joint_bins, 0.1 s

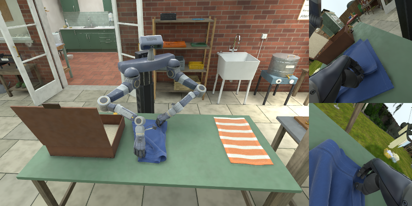R joints 67 75 -107 94 35 -61 78, 525 -365 821, 2 -1 -100, 86 -52 2, 17, tips 15 28 125, 21 60 125, 4 61 125, -13 55 122, -28 57 109. L joints 20 65 -100 90 105 -55 -65, 308 -79 818, -7 -12 -99, 54 83 -14, 0, tips 15 -46 121, 20 -57 125, 4 -56 124, -13 -53 122, -27 -55 109. Torso joints 549. Base. Camera 1283 -702 1744, -74 43 -52, 51 86 -2

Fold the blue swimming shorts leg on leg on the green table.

128 128 128 128 128 128 128 37 128 128 128 128 128 128 128 128 128 128 128 128 128 128 128 128 128 128 128 129 127 127 0 128 128 128 128 128 128 128 128 128 128 128 128 128 128 128 128 128 128 128
